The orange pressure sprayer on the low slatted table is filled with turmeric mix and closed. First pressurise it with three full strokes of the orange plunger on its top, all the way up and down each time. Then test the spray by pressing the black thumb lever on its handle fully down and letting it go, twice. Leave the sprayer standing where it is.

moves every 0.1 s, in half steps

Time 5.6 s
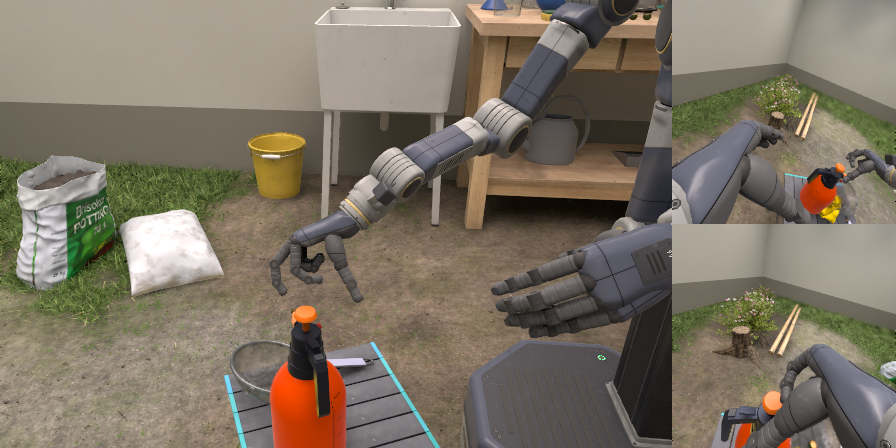C527 R490623437483588456402483504074t536468612i519531596m504583625r491533567l480534562e582581513 L555580380449559562579502562096t515512623i521394624m504394625r487393622l472396602e613597424

R497516490
R496526489
R497534490
R500536493
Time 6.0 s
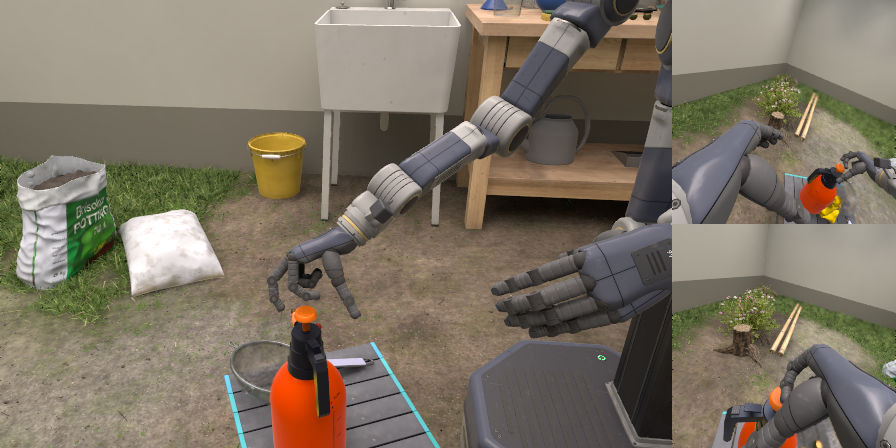C527 R489629434483588456402483504074t536468612i519531596m504583625r491533567l480534562e581579510 L555580380449559562579502562096t515512623i521394624m504394625r487393622l472396602e613597424

R501534496
R502526501
R502514501
R503508502
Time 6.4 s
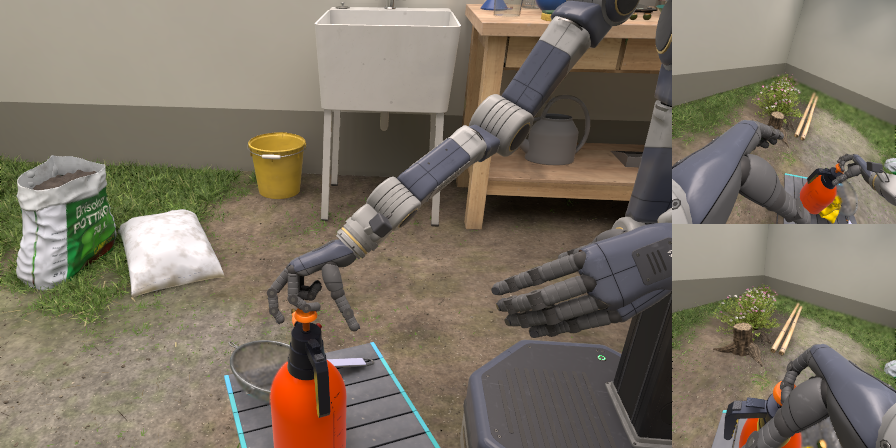C527 R488634434483588456402483504074t536468612i519530594m504583625r491533567l480534562e580577508 L556580380449559562579502562096t515512623i521394624m504394625r487393622l472396602e613597424

Ri501502502
Ri501503503
Ri501503504
Ri500503505m500493500
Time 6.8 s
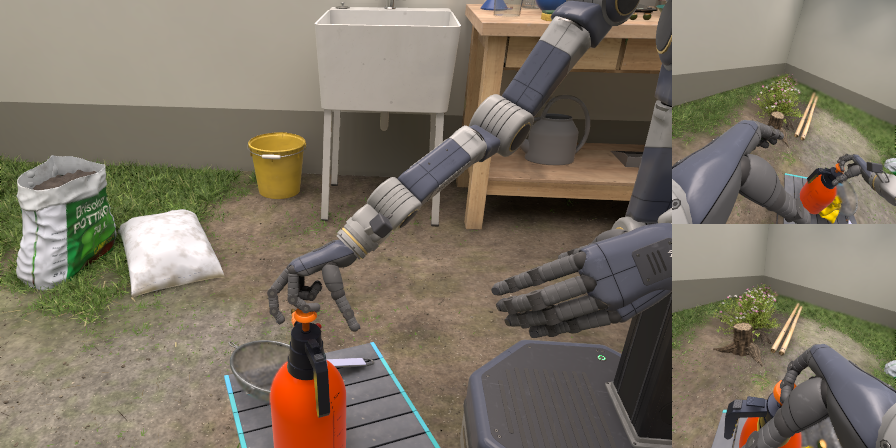C527 R489634434483588456402483504074t536468612i520531595m504583625r491533567l480534562e580577508 L556580380449559562579502562096t515512623i521394624m504394625r487393622l472396602e613597424

Ri500503506m499492502
Ri499503506m499493503
Rm500492502
Rm500490500
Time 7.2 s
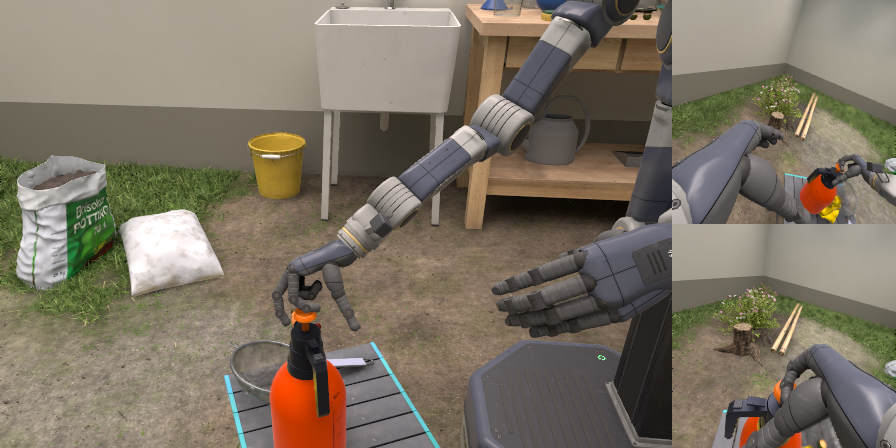C527 R489634434483588456402483504068t536468612i519531596m503572628r491533567l480534562e580577508 L556580380449559562579502562096t515512623i521394624m504394625r487393622l472396602e613597424

Ri500504504m500488499
Ri501504503m501488498
Rm501491498
Ri502504503
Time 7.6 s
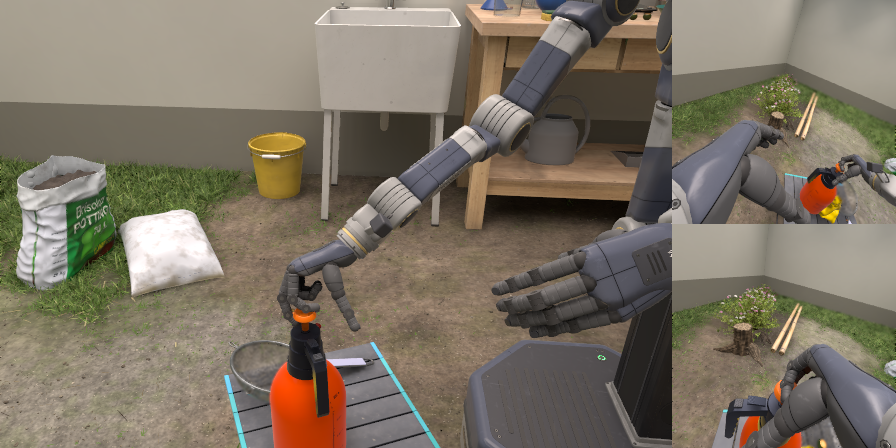C527 R489634434483588456402483504062t537468612i519532595m504559626r491533567l480534562e580577508 L556580380449559562579502562096t515512623i521394624m504394625r487393622l472396602e613597424

Ri502503503
Ri501502503
Ri500501503
Ri498499503
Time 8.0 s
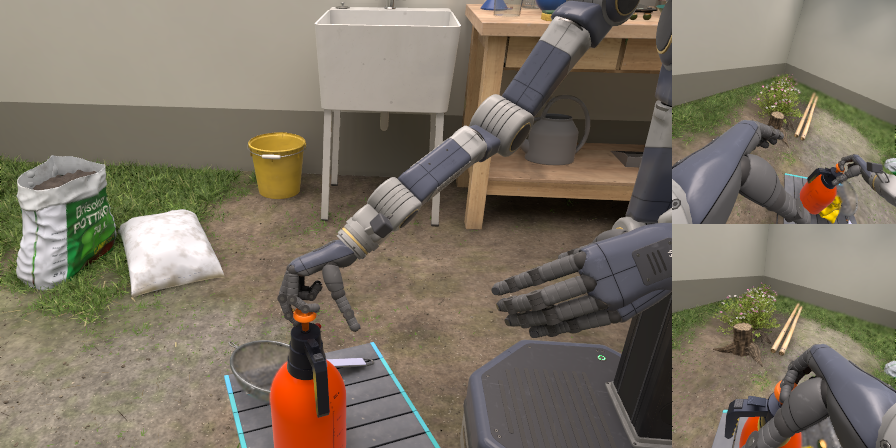C527 R489634434482588456402482504062t537468612i521532596m504557626r491533567l480534562e580577508 L556580380449559562579502562096t515512623i521394624m504394625r487393622l472396602e613597424

R502504504
R502488504i498499502
R502468504i498501502
R502440501i499502499e495504519
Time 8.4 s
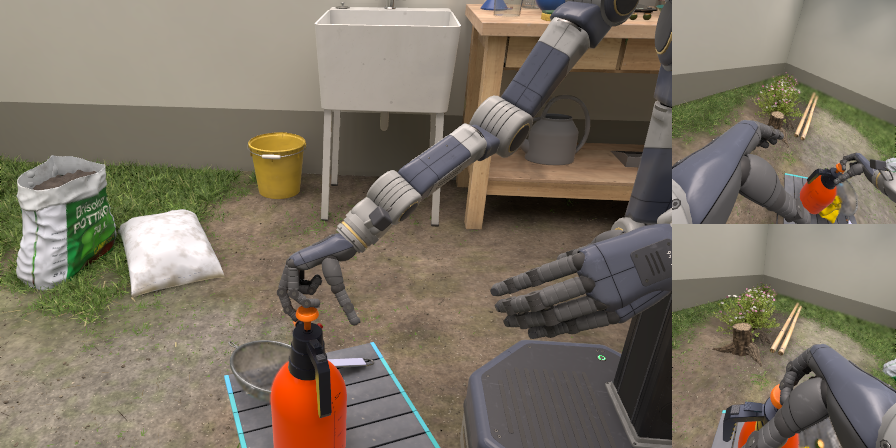C527 R489630434483588456402483504062t537468612i518531598m504559626r491533567l480534562e580578509 L555580380450559563579502562096t515512623i521394624m504394625r487393622l472396602e613597424

R503420500i501501498m500498498
R503418500m500496497
R502428501m500494496
R502444501m500493496
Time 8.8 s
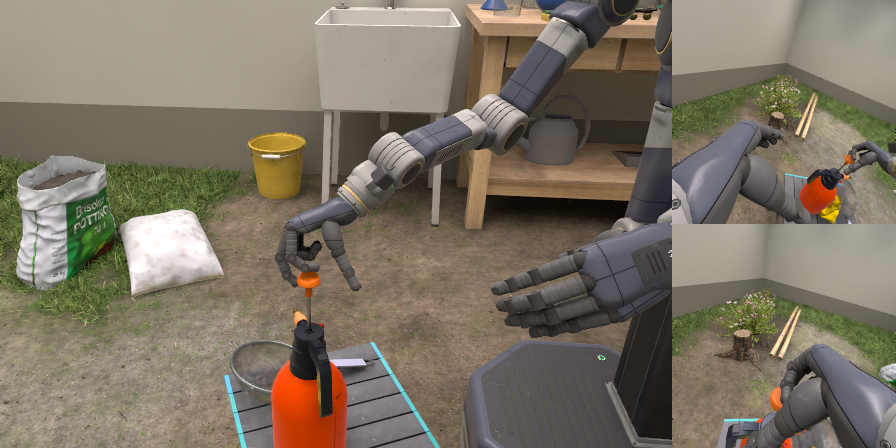C527 R489615434483588456402483504061t536468612i519531596m504557625r491533567l480534562e579578512 L555580380449559562579502562096t515512623i521394624m504394625r487393622l472396602e613597423

R502462501m500493497
R502480501m500495498
Rm501498500
Rm501501501
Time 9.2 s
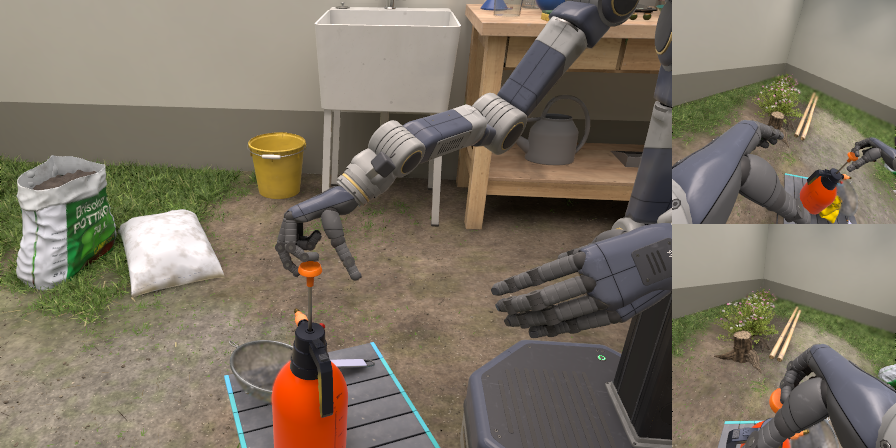C527 R489610434483588456402483504060t537468612i519531596m504555625r491533567l480534562e579578512 L555580380449559562579502562096t515512623i521394624m504394625r487393622l472396602e613597423

Rm502503502
Rm501505502
Rm500505501
Rm499502499
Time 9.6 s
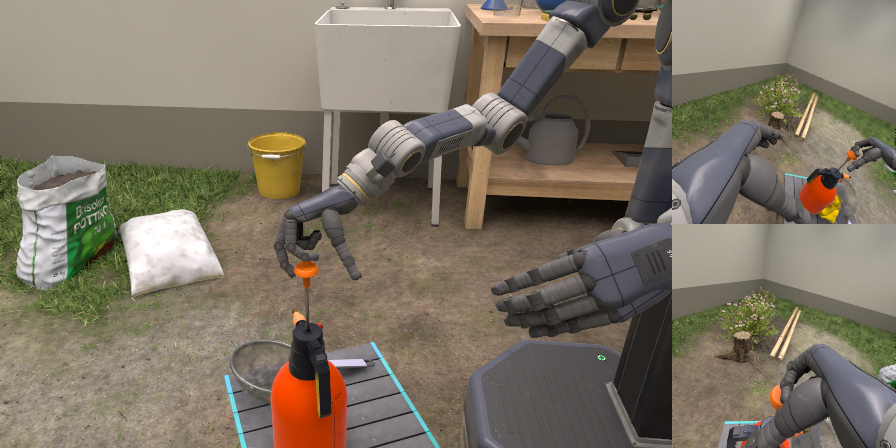C527 R489610434483588456402483504063t537468612i519531596m505561627r491533567l480534562e579578512 L555580380449559562579502562096t515512623i521394624m504394625r487393622l472396602e613597423

Rm498497497
Rm498493496
Rm499489495
Rm501489496
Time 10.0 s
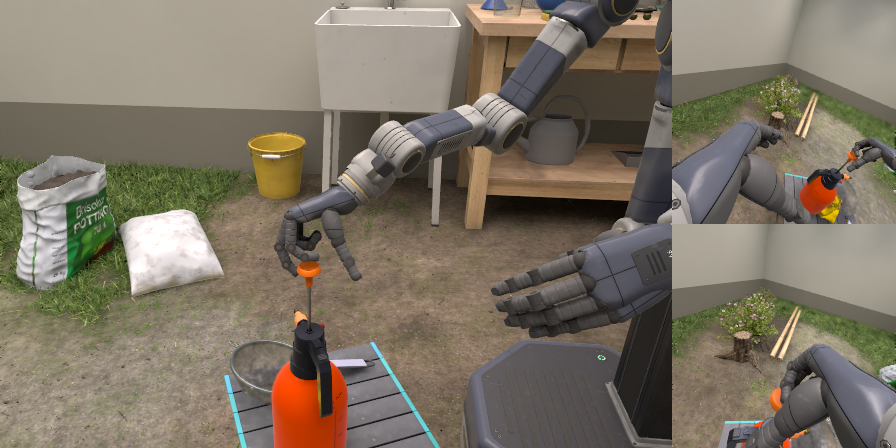C527 R489611434483588456402483504060t536468612i519531596m502555623r491533567l480534562e579578512 L555580380449559563579502562096t515512623i521394624m504394625r487393622l472396602e613597423

Rm502491498
Rm502496500
Rm502501502
Rm502507503
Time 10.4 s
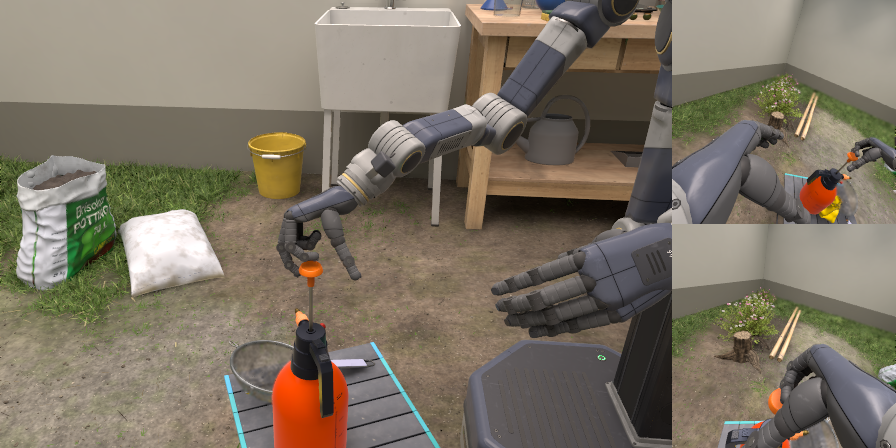C527 R489610434483588456402483504060t537468612i519531596m505554625r491533567l480534562e579578512 L555580380449559562579502562096t515512623i521394624m504394625r487393622l472396602e613597423

Rm502510503
Rm501508500
Rm498506499
R502498501m497501498
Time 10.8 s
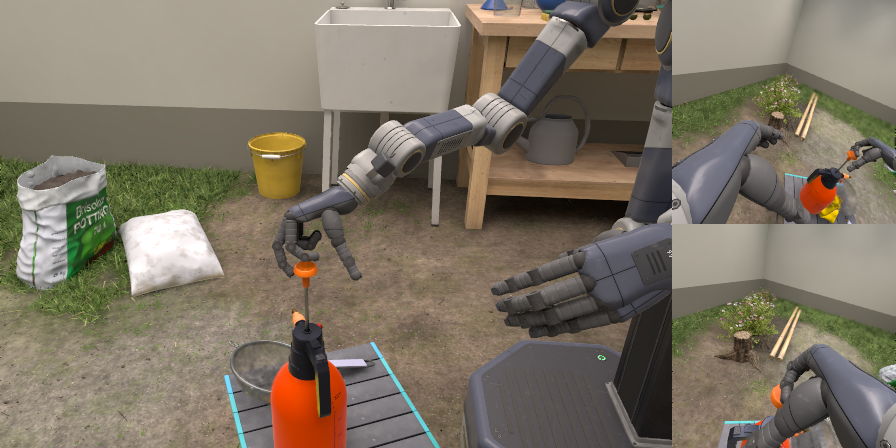C527 R489610434483588456402483504065t536468612i519531596m505564626r491533567l480534562e579578512 L555580380449559562579502562096t515512623i521394624m504394625r487393622l472396602e613597423

hold
Rm499499499
Rm499500499
Rm498501499
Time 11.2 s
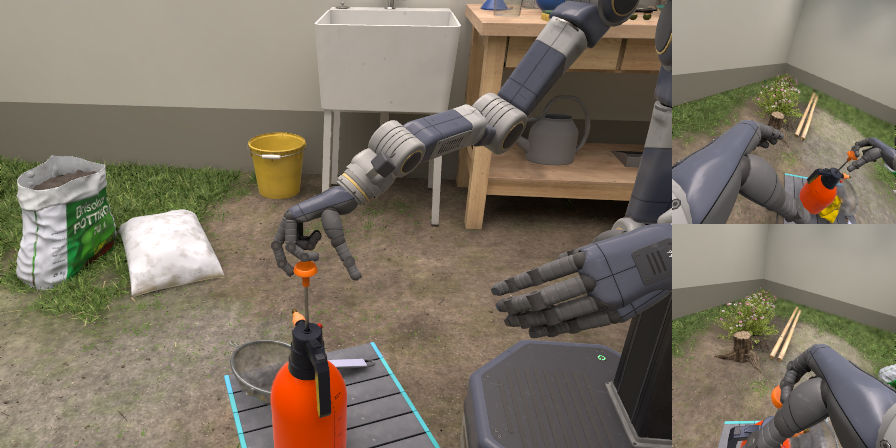C527 R489610434483588456402483504065t536468612i519531596m503564625r491533567l480534562e579578512 L555580380449559562579502562096t515512623i521394624m504394625r487393622l472396602e613597423

Rm498501499
hold
hold
hold
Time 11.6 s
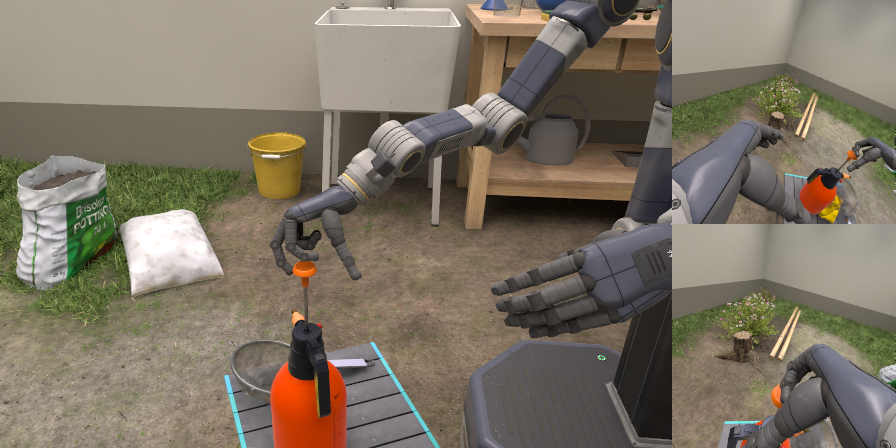C527 R489610434483588456402483504065t536468612i519531596m501565624r491533567l480534562e579578512 L555580380449559562579502562096t515512623i521394624m504394625r487393622l472396602e613597423

hold
hold
hold
hold
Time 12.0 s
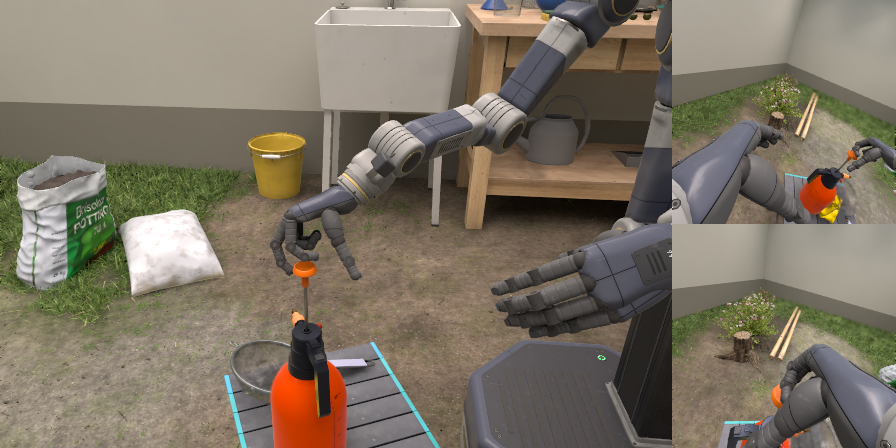C527 R489610434483588456402483504065t536468612i519531596m501565624r491533567l480534562e579578512 L555580380449559562579502562096t515512623i521394624m504394625r487393622l472396602e613597423

hold
hold
hold
hold
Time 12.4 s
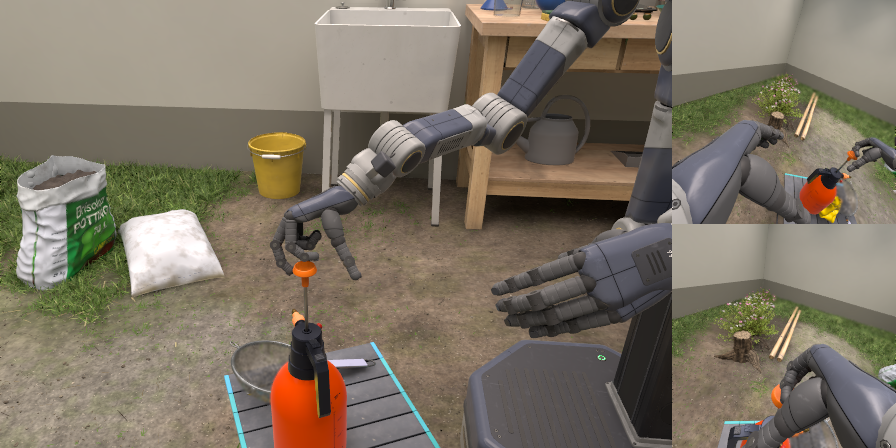C527 R489610434483588456402483504065t536468612i519531596m501565624r491533567l480534562e579578512 L555580380449559562579502562096t515512623i521394624m504394625r487393622l472396602e613597423

hold
hold
hold
hold
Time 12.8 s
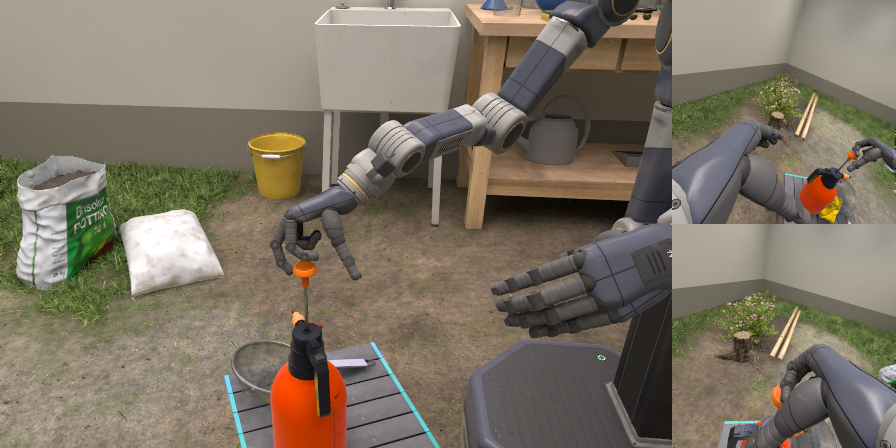C527 R489610434483588456402483504065t536468612i519531596m501565624r491533567l480534562e579578512 L555580380449559562579502562096t515512623i521394624m504394625r487393622l472396602e613597423

hold
hold
hold
hold
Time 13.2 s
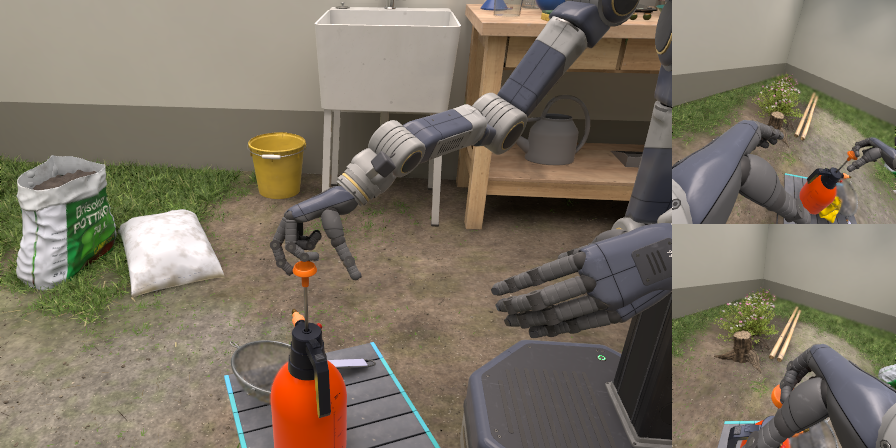C527 R489610434483588456402483504065t536468612i519531596m501565624r491533567l480534562e579578512 L555580380449559562579502562096t515512623i521394624m504394625r487393622l472396602e613597423

hold
hold
R502518501
R502542501
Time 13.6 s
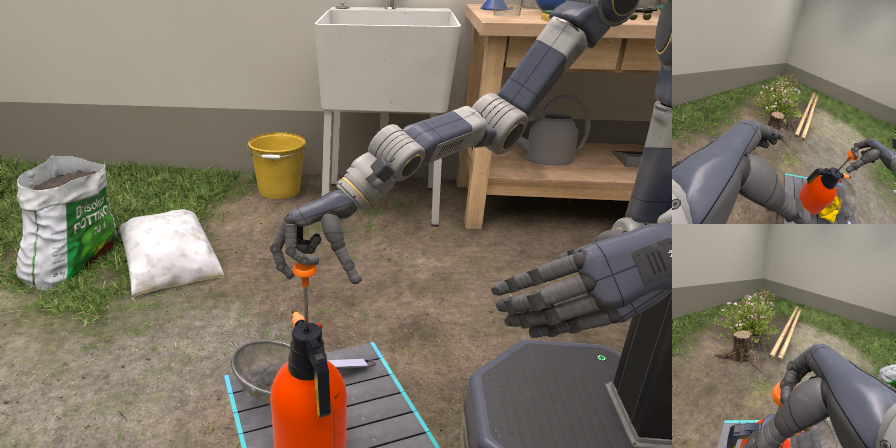C527 R488613434483588456402483504065t536468612i519531595m501565624r491533567l480534562e579578512 L555580380449559562579502562096t515512623i521394624m504394625r487393622l472396602e613597423

R503562502
R503578502i501501502
R503586502i501501503
R503582502i501502504
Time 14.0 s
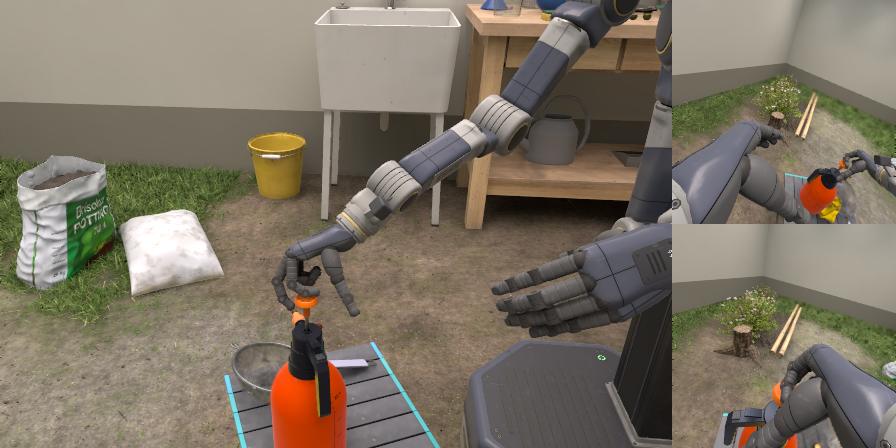C527 R488627434483588456402483504065t536468612i520531594m501565624r491533567l480534562e580578510 L555580380449559562579502562096t515512623i521394624m504394625r487393622l472396602e613597423

R504570501i500503506
R504552501
R505534504i499505507
R508528506i500507510
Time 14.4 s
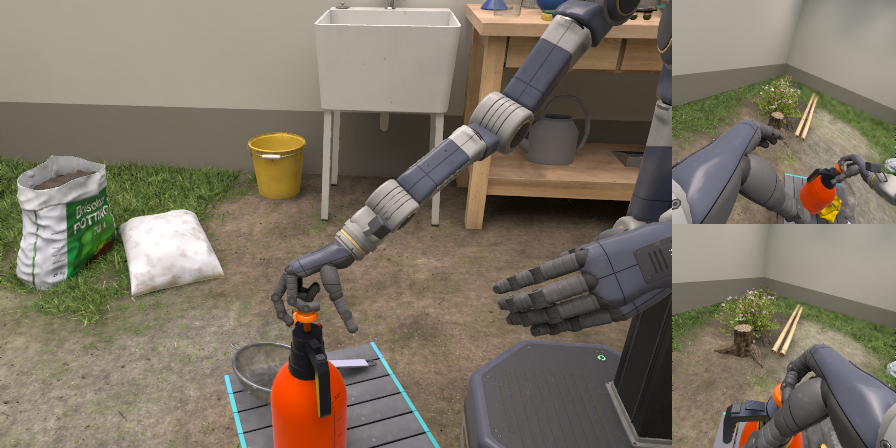C527 R488634433482587455402482504064t536468612i519529591m501565624r491533567l480534562e579576507 L556579380449559562579502562096t515512623i521394624m504394625r487393622l472396602e613597424

R508506506i500508511
R508480506i501508510
R505444504i501508510
R502416501i501502503e499504522
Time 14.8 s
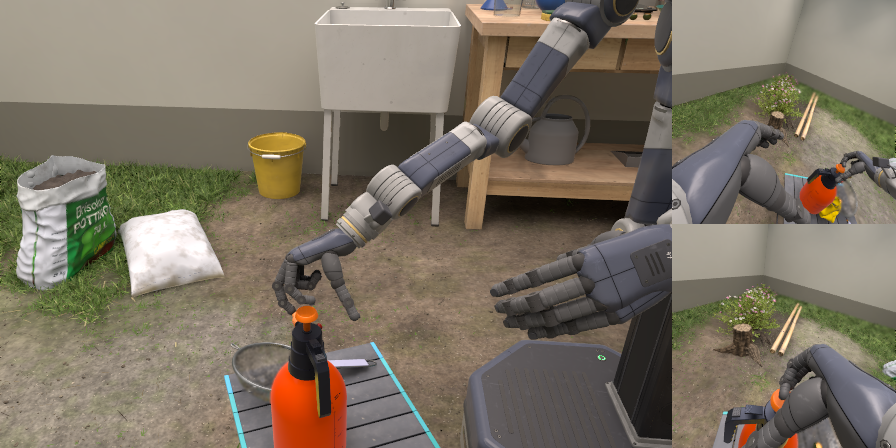C527 R488629434483588456402483504068t536468612i520537601m501565624r491533567l480534562e580578509 L555580380449559563579502562096t515512623i521394624m504394625r487393622l472396602e613597423

R503414502i500496496m500500499e494498518
R504426501i499494493e493496510
R503446500
R500464500
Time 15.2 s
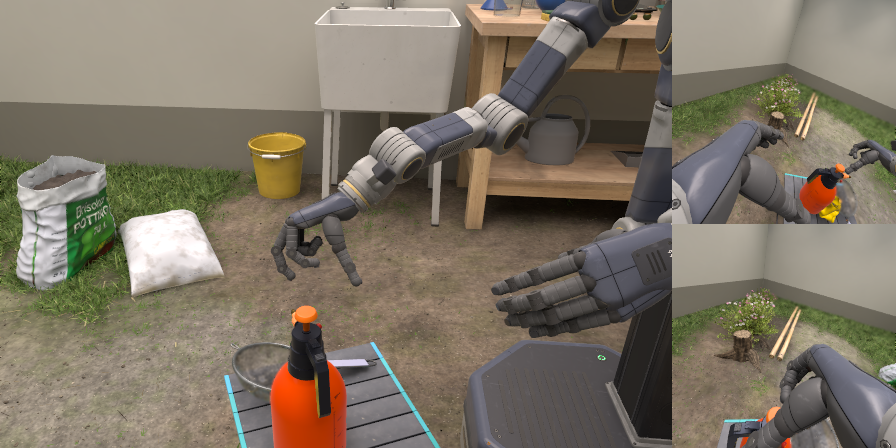C527 R489612434483588456402483504066t536468612i519532596m501565623r491533567l480534562e579578512 L555580380449559562579502562096t515512623i521394624m504394625r487393622l472396602e613597424

R499482502i500499499
R502492501
hold
hold
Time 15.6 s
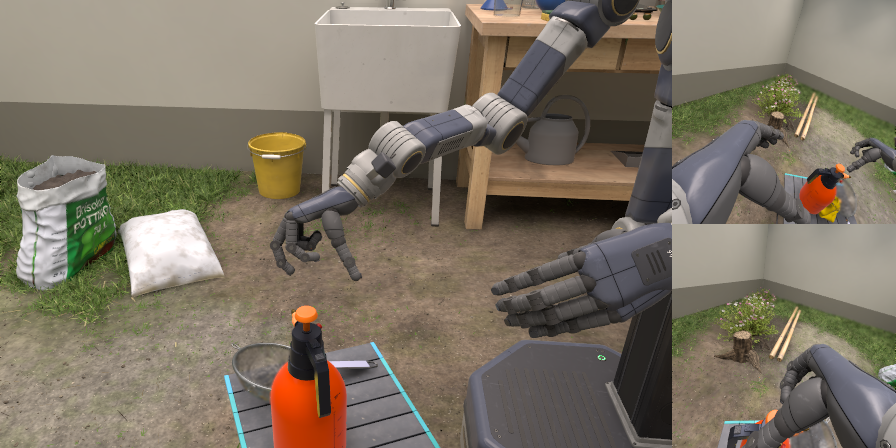C527 R489611434483588456402483504065t536468612i519531595m501565623r491533567l480534562e579578512 L555580380449559562579502562096t515512623i521394624m504394625r487393622l472396602e613597424

hold
R502500501
hold
hold
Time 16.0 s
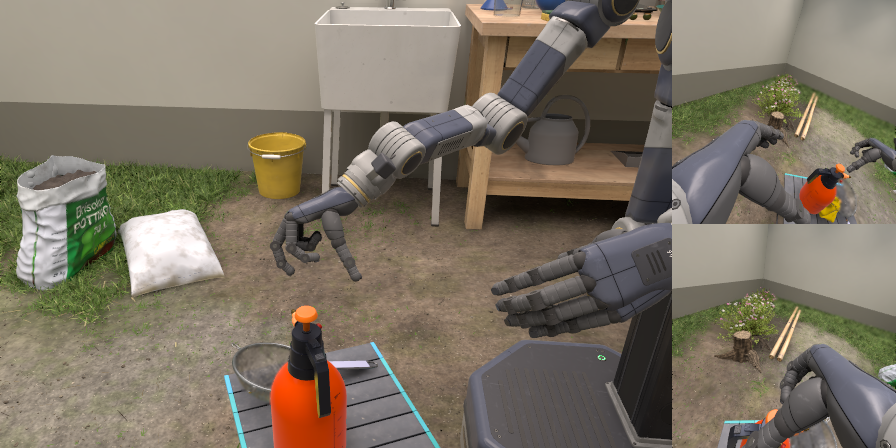C527 R489611434483588456402483504065t536468612i519531595m501565623r491533567l480534562e579578512 L555580380449559562579502562096t515512623i521394624m504394625r487393622l472396602e613597424

hold
hold
hold
hold
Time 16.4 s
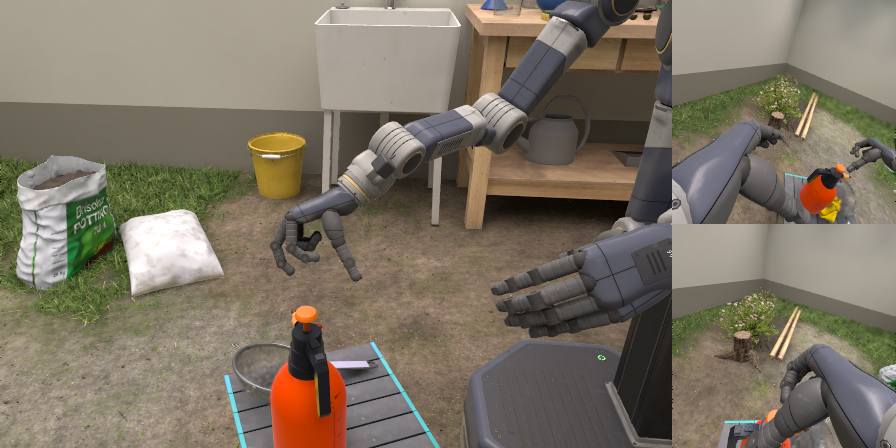C527 R489611434483588456402483504065t536468612i519531595m501565623r491533567l480534562e579578512 L555580380449559562579502562096t515512623i521394624m504394625r487393622l472396602e613597424

hold
hold
hold
hold
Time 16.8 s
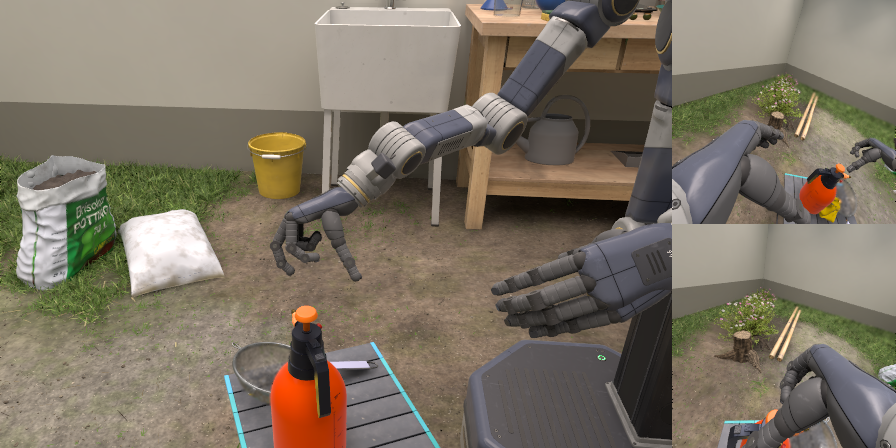C527 R489611434483588456402483504065t536468612i519531595m501565623r491533567l480534562e579578512 L555580380449559562579502562096t515512623i521394624m504394625r487393622l472396602e613597424

hold
hold
hold
hold
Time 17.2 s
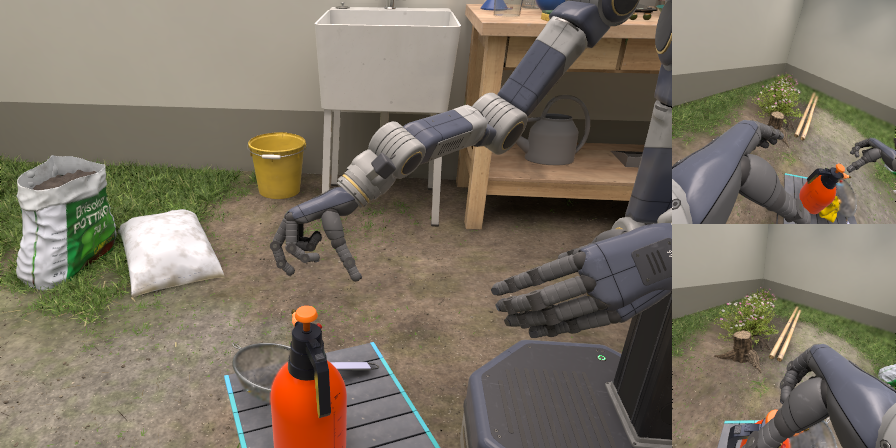C527 R489611434483588456402483504065t536468612i519531595m501565623r491533567l480534562e579578512 L555580380449559562579502562096t515512623i521394624m504394625r487393622l472396602e613597424

hold
hold
hold
hold
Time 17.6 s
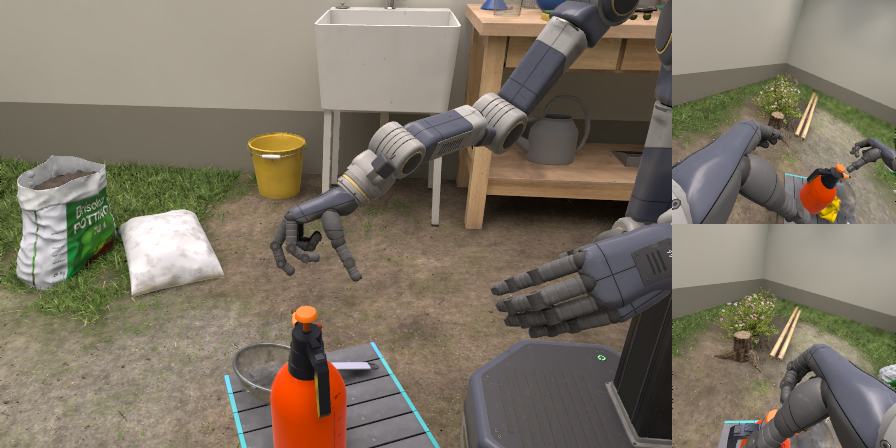C527 R489611434483588456402483504065t536468612i519531595m501565623r491533567l480534562e579578512 L555580380449559562579502562096t515512623i521394624m504394625r487393622l472396602e613597424

hold
hold
hold
hold
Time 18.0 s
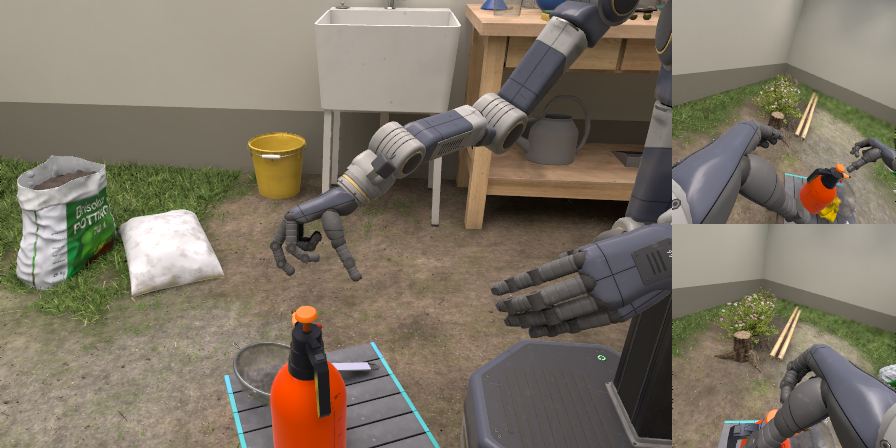C527 R489611434483588456402483504065t536468612i519531595m501565623r491533567l480534562e579578512 L555580380449559562579502562096t515512623i521394624m504394625r487393622l472396602e613597424

hold
hold
hold
hold
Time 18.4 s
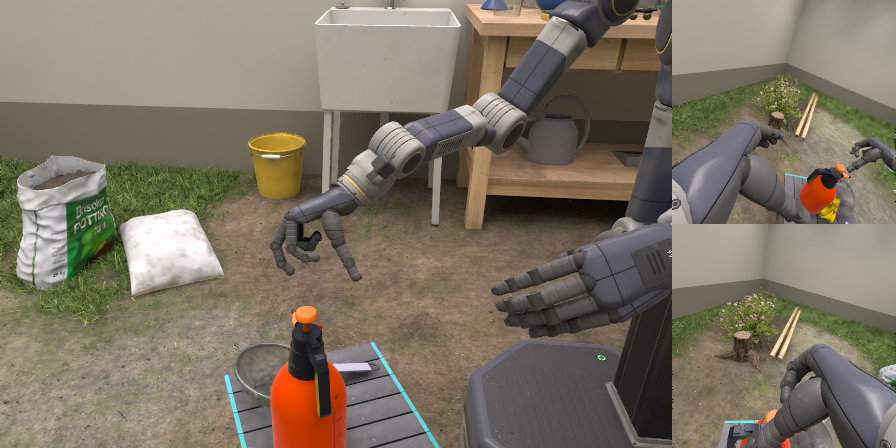C527 R489611434483588456402483504065t536468612i519531595m501565623r491533567l480534562e579578512 L555580380449559562579502562096t515512623i521394624m504394625r487393622l472396602e613597424

hold
hold
hold
hold
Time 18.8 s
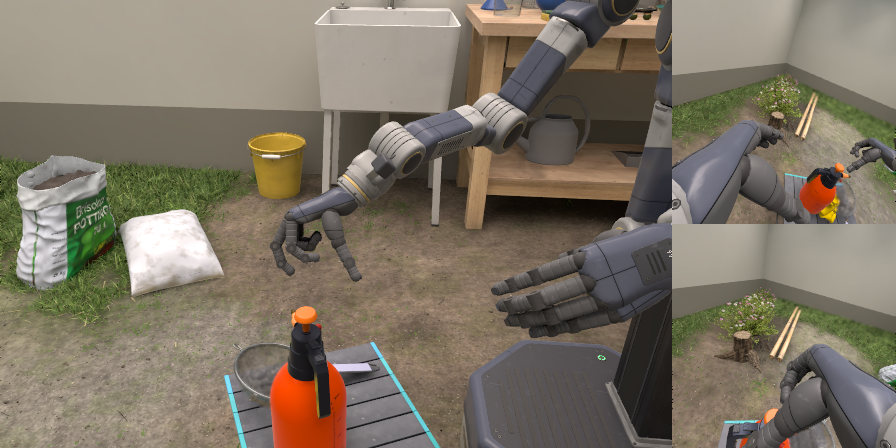C527 R489611434483588456402483504065t536468612i519531595m501565623r491533567l480534562e579578512 L555580380449559562579502562096t515512623i521394624m504394625r487393622l472396602e613597424

hold
hold
hold
hold
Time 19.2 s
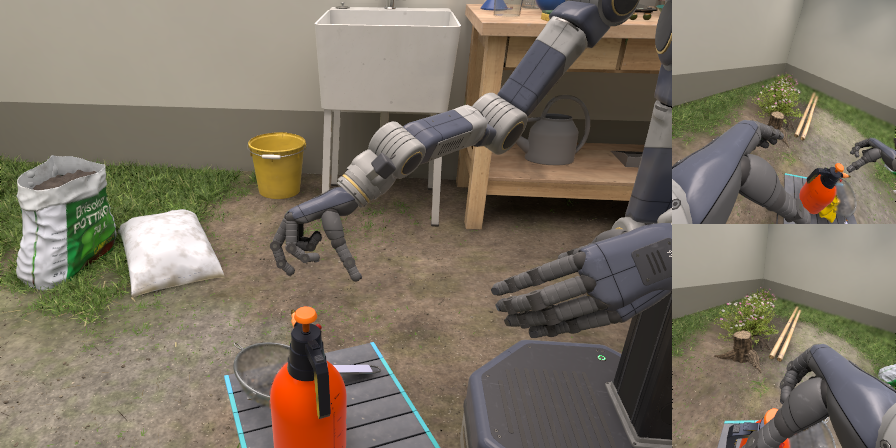C527 R489611434483588456402483504065t536468612i519531595m501565623r491533567l480534562e579578512 L555580380449559562579502562096t515512623i521394624m504394625r487393622l472396602e613597424

hold
hold
hold
hold
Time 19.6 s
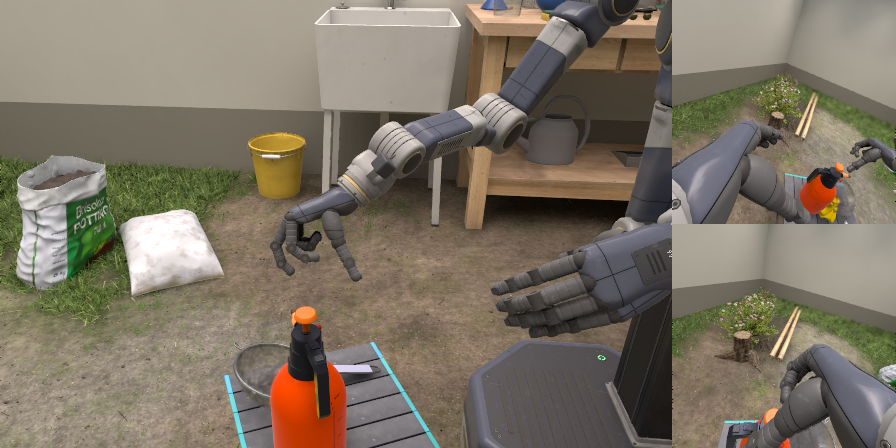C527 R489611434483588456402483504065t536468612i519531595m501565623r491533567l480534562e579578512 L555580380449559562579502562096t515512623i521394624m504394625r487393622l472396602e613597424

hold
hold
hold
hold
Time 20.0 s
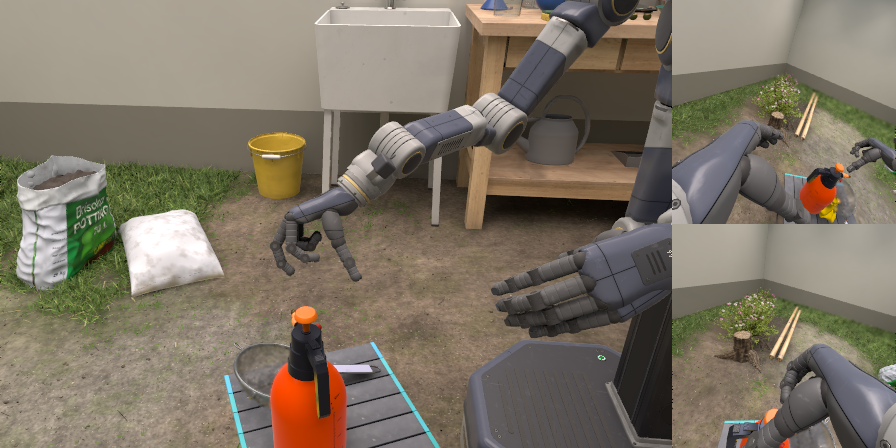C527 R489611434483588456402483504065t536468612i519531595m501565623r491533567l480534562e579578512 L555580380449559562579502562096t515512623i521394624m504394625r487393622l472396602e613597424

hold
hold
hold
hold
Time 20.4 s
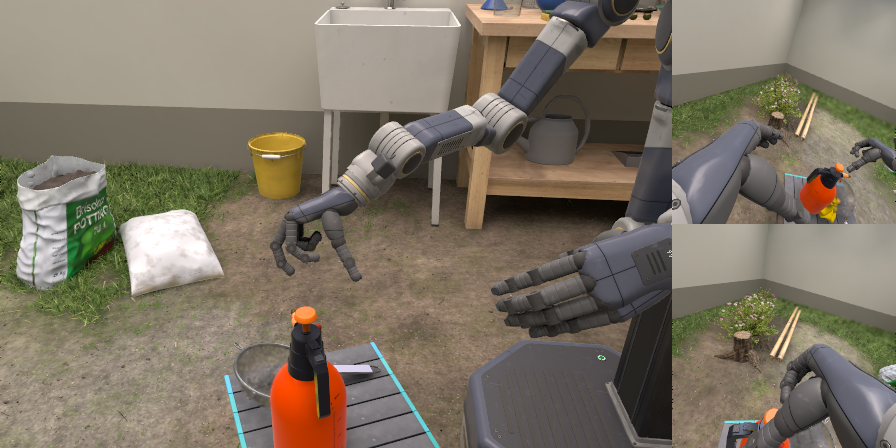C527 R489611434483588456402483504065t536468612i519531595m501565623r491533567l480534562e579578512 L555580380449559562579502562096t515512623i521394624m504394625r487393622l472396602e613597424

hold
Rm501507501
Rm503511501
Rm503512502
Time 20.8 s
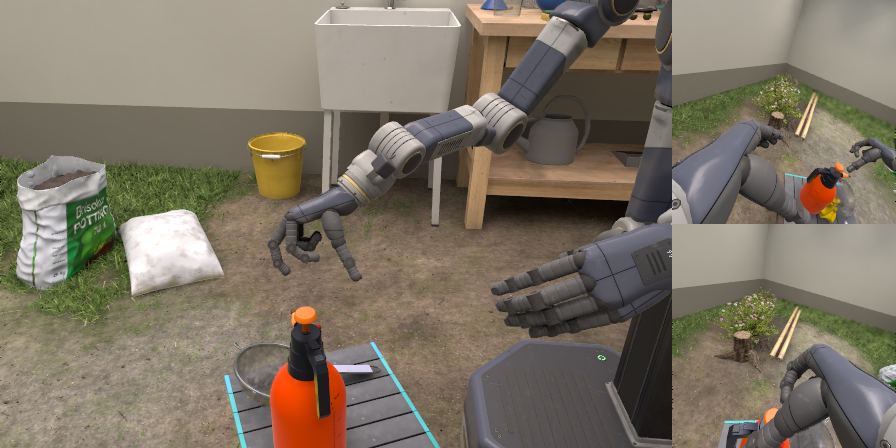C527 R489611434483588456402483504070t536468612i519531595m503574625r491533567l480534562e579578512 L555580380449559562579502562096t515512623i521394624m504394625r487393622l472396602e613597424

Rm502511501
hold
Rm500504500
hold
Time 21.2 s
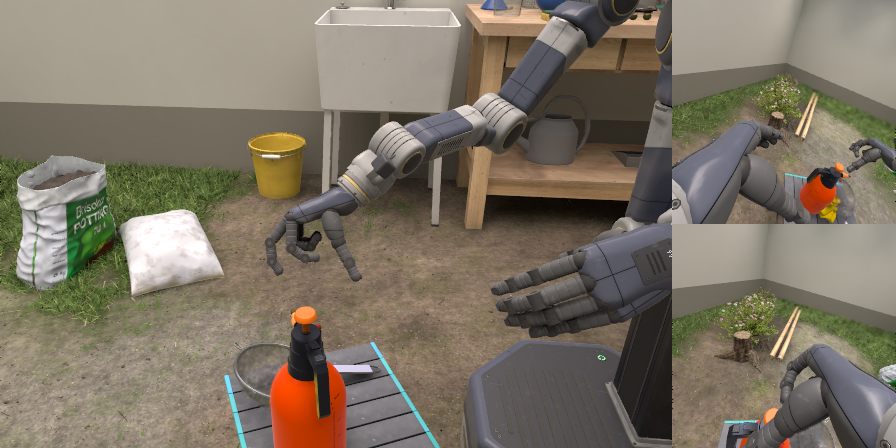C527 R489611434483588456402483504074t536468612i519531595m504583625r491533567l480534562e579578512 L555580380449559562579502562096t515512623i521394624m504394625r487393622l472396602e613597424

hold
hold
R502510501
R502522501
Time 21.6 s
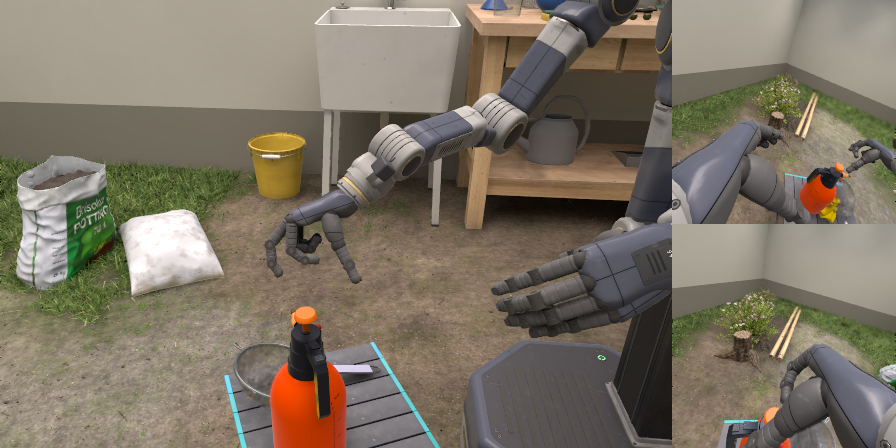C527 R489613434483588456402483504074t536468612i519531595m504583625r491533567l480534562e579578512 L555580380449559562579502562096t515512623i521394624m504394625r487393622l472396602e613597424

R503532500
R503538500
R503542500
R501540498
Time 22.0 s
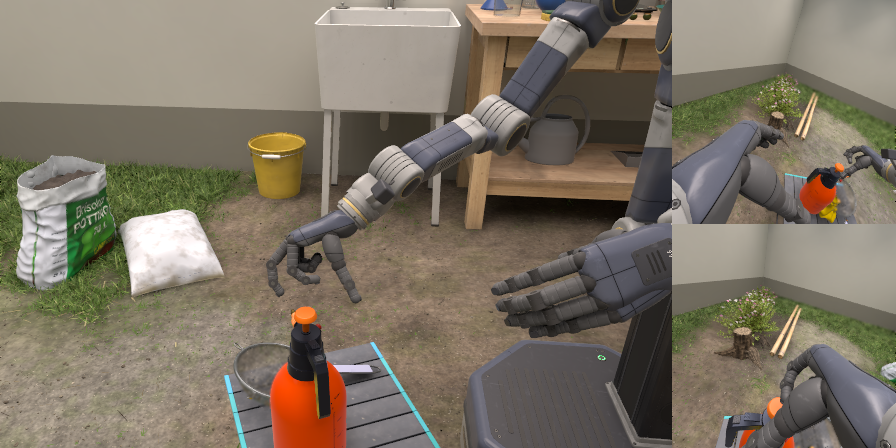C527 R489622433483588456402483504074t536468612i519531595m504583625r491533567l480534562e580578511 L555580380449559562579502562096t515512623i521394624m504394625r487393622l472396602e613597424

R501540498
R503540500
R503540500
R502538501
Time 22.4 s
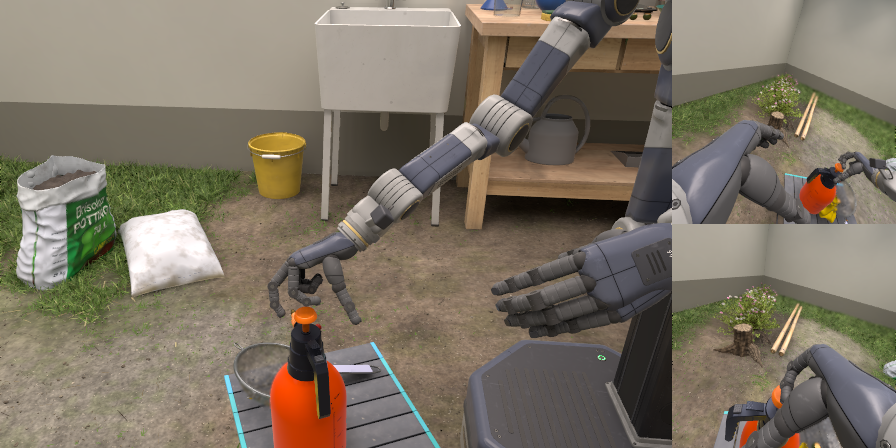C527 R489631433483588456402483504074t536468612i519531595m504583625r491533567l480534562e580578509 L555580380449559562579502562096t515512623i521394624m504394625r487393622l472396602e613597424

R502528501
R502516501
R502506501
hold
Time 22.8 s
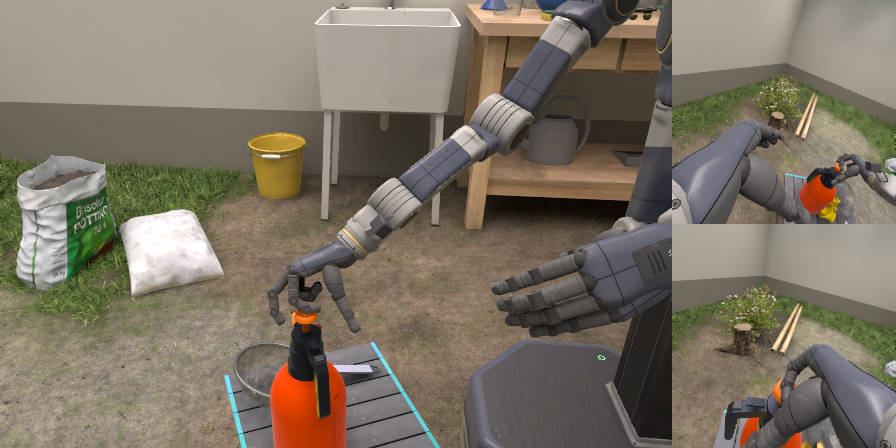C527 R489634433482588456402482504074t536468612i519530594m504583625r491533567l480534562e580577507 L556580380449559562579502562096t515512623i521394624m504394625r487393622l472396602e613597424

Ri501502503
hold
Ri501503504
Ri500504505
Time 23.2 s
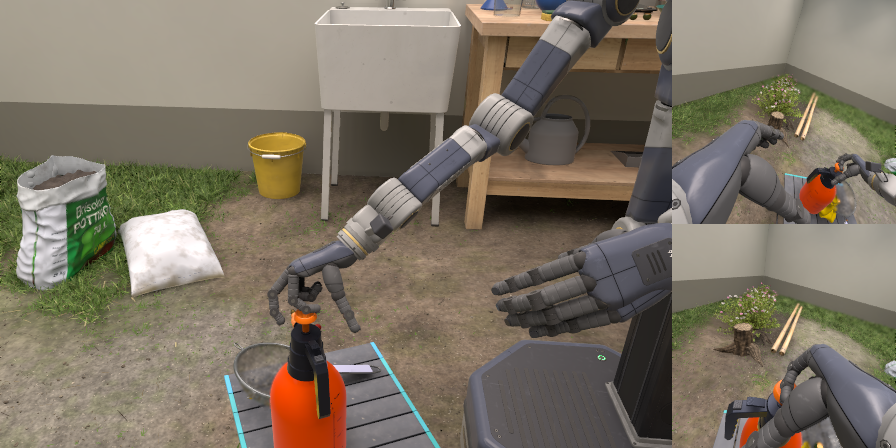C527 R489634433482588456402482504074t536468612i520531595m504583625r491533567l480534562e580577507 L556580380449559562579502562096t515512623i521394624m504394625r487393622l472396602e613597424

Rm500490500
Rm499493503
Ri499503504m499493502
Rm500491501
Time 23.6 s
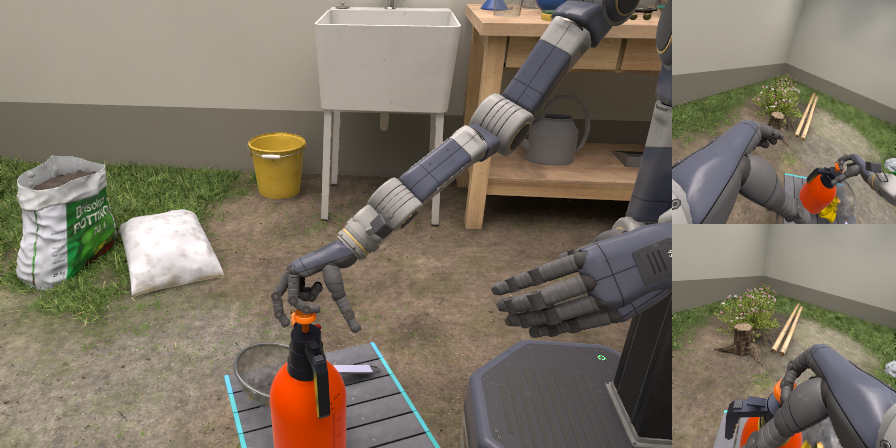C527 R489634433482588456402482504070t536468612i519532595m503574628r491533567l480534562e580577507 L556580380449559562579502562096t515512623i521394624m504394625r487393622l472396602e613597424

Ri499502503m500489499
Ri500502503m501489499
Ri501502503m501489498
Ri502502504
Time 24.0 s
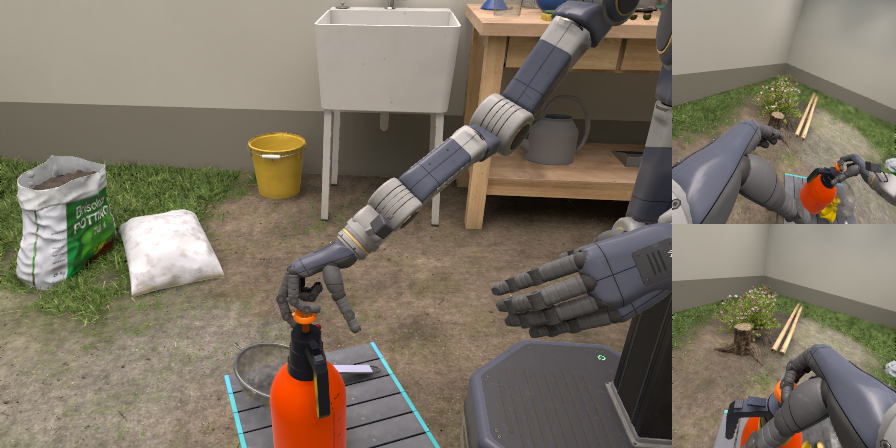C527 R489634433483588456402483504062t537468612i519531595m504559626r491533567l480534562e580577507 L556580380449559562579502562096t515512623i521394624m504394625r487393622l472396602e613597424

Rm500496499
Ri502502504
Ri501502503
Ri500502502
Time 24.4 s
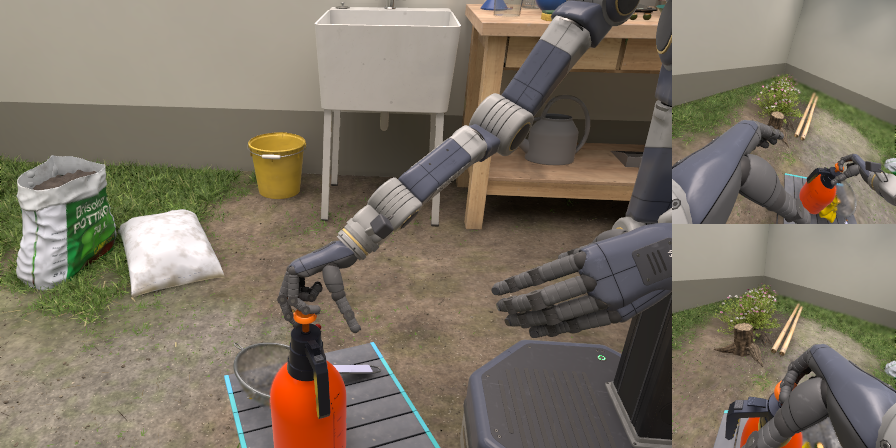C527 R489634433482588456402482504061t537468612i521531596m504557626r491533567l480534562e580577507 L556580380449559562579502562096t515512623i521394624m504394625r487393622l472396602e613597424

Ri499502501
R504502505i498502500
R504486505i498502500
R502464504i498501500
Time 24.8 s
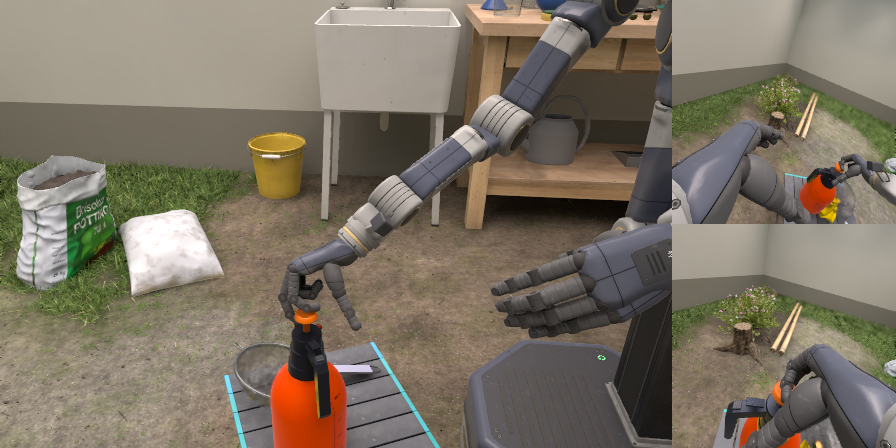C527 R489633433483588456402483504062t537468612i519533596m504558626r491533567l480534562e580578508 L555580380449559563579502562096t515512623i521394624m504394625r487393622l472396602e613597424

R500436500i500499499m500499499
R502422501m500497499
R502424501i501499500m500495497
R504438501
